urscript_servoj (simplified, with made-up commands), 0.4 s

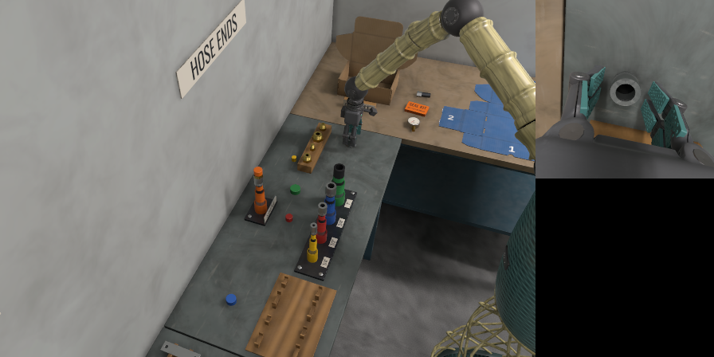R joints 130 44 -11 87 -30 -36 -10, 658 -702 44, -1 1 -100, 14 99 1, 67. Torso joints 713. Base. Camera 555 838 1388, 20 -66 -72, -97 -25 -4
servoj([2.2678, 0.7766, -0.1934, 1.5136, -0.5207, -0.6356, -0.1697])
rq_move(103)
set_torso([0.713])
set_base([0.000, 0.000, 0.0000])

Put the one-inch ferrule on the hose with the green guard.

servoj([2.2334, 0.7835, -0.1782, 1.5006, -0.5184, -0.6162, -0.1743])
set_base([0.000, 0.000, 0.0001])
